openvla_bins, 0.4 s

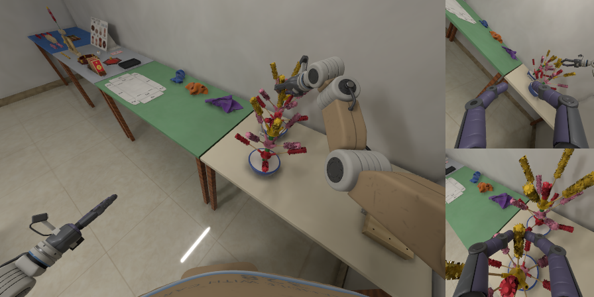R 247 -230 687, -11 -11 99, 99 11 12, 14, tips 0 -17 145, 0 14 146. L -344 157 515, 44 -56 70, 68 -31 -67, 41, tips 0 29 146, 0 -29 147. Base. Head -6 49. Camera 764, 0 -66 -75

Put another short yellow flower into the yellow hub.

128 130 128 128 128 128 38 128 119 130 128 138 131 128 128 128 128 128 128 83 128 128 128 128 128 128 128 128 128 128 128
